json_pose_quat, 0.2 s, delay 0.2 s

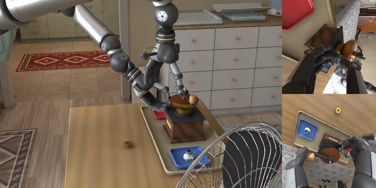R 570 -351 218, 0 0 -100, -23 97 0, 119, tips 0 -69 145, 23 68 147, 0 68 147, -23 68 147. L 622 -269 102, 50 -62 -61, 38 -48 80, 0, tips 0 16 144, 23 -1 145, 0 2 140, -23 -1 145. Base. Camera -12 -1372 663, 40 83 -38, 90 -44 -1
{"right": {"position": [0.570, -0.351, 0.218], "rotation": [0.001, -0.117, 0.993, 0.002], "gripper": 0.119, "thumb": [0.000, -0.069, 0.145], "index": [0.023, 0.068, 0.147], "middle": [0.000, 0.068, 0.147], "ring": [-0.023, 0.068, 0.147]}, "left": {"position": [0.622, -0.269, 0.102], "rotation": [0.418, 0.846, 0.296, 0.149], "gripper": 0.000, "thumb": [0.000, 0.016, 0.144], "index": [0.023, -0.001, 0.145], "middle": [0.000, 0.002, 0.140], "ring": [-0.023, -0.001, 0.145]}, "base": [0.000, 0.000, 0.000]}

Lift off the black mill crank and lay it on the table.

{"right": {"position": [0.637, -0.370, 0.227], "rotation": [0.000, 0.135, 0.991, 0.000], "gripper": 0.120, "thumb": [0.000, -0.070, 0.145], "index": [0.023, 0.067, 0.147], "middle": [0.000, 0.067, 0.147]}, "left": {"position": [0.622, -0.269, 0.093], "rotation": [0.416, 0.847, 0.295, 0.147], "gripper": 0.006, "thumb": [0.000, 0.013, 0.143], "index": [0.023, -0.003, 0.146], "middle": [0.000, -0.011, 0.146], "ring": [-0.023, -0.003, 0.146]}}
